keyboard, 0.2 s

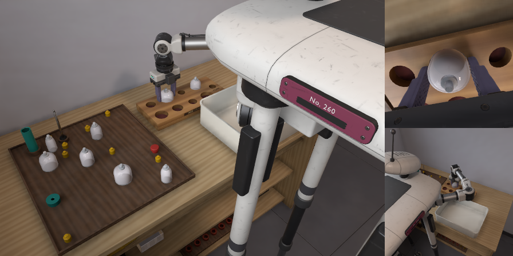R -98 719 1058, 0 100 1, 80 0 61, 57. Base. Camera 1528, 1 64 77, 100 -1 0

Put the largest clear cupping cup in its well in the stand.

> z15
